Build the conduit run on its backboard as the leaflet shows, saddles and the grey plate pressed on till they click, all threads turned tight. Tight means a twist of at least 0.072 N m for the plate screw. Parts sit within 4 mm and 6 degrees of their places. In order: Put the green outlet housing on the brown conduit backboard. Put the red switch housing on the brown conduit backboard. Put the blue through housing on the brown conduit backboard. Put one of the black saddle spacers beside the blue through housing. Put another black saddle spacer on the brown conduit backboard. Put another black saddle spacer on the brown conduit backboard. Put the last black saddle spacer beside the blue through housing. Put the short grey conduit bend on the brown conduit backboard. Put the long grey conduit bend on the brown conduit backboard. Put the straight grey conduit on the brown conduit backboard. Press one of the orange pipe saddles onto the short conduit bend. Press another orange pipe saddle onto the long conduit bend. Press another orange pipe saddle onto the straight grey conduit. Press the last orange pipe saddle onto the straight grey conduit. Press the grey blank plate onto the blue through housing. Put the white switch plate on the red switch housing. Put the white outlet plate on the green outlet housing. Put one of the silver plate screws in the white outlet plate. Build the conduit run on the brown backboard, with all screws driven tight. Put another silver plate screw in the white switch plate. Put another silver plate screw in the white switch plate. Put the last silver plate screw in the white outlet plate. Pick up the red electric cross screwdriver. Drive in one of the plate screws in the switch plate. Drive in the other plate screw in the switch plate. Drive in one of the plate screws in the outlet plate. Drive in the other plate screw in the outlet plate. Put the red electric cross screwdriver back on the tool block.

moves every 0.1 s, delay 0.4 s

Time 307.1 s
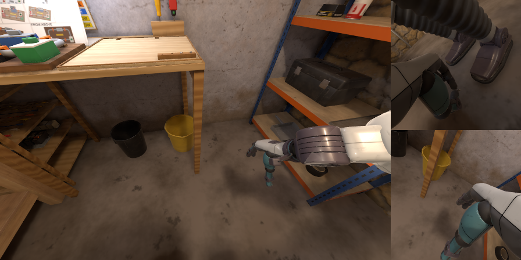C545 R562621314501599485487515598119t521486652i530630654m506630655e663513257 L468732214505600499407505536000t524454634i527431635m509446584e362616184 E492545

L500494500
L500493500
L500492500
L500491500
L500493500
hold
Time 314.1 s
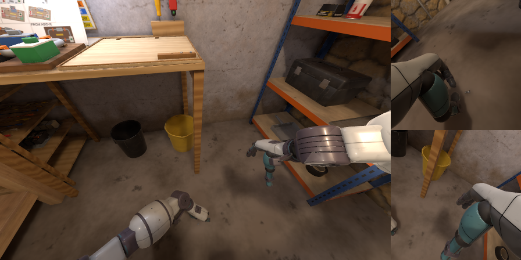C545 R562621314501599485487515598119t521486652i530630654m506630655e663514256 L504747297500600500402500520005t524460633i526423635m509446593e411642233 E492545

L499501499e487483528
Le489482528
Le491481528
Le493481528
Le494481528
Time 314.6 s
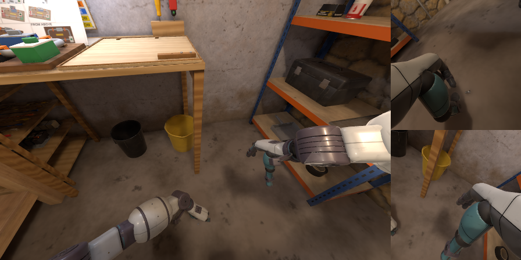C545 R562621314501599485487515598119t521486652i530630654m506630655e663513257 L504747297499600501402499521005t524460633i526423635m509446593e407637241 E492545

Le496481528
Le498481528
Le500481528
L499499500e502481526
L499498500499497500500
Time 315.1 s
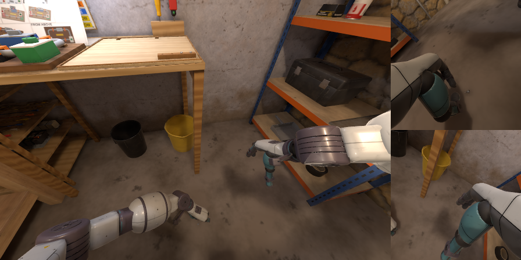C545 R562621314501599485487515598119t521486652i530630654m506630655e663513257 L504747297499600501402499521005t524460633i526423635m509446593e403628256 E492545

L500497500500493500500
L500497499500488500500
L499496499500484500500
L499495499500481499500
L500496498500480499500
